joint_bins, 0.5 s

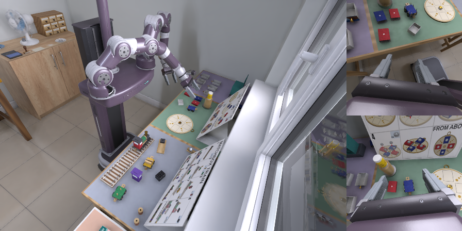R joints -68 47 36 54 -72 40 -65, 402 292 155, 71 12 -70, 17 -99 0, 94. L joints 99 38 42 102 57 42 -2, 152 410 75, 62 -29 -73, -43 -90 0, 64. Torso joints 718. Base. Camera 737 -719 891, -32 66 -68, 86 50 9

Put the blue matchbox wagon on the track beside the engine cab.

128 178 129 93 108 126 154 199 128 128 128 128 128 128 128 174 128 128 128 128
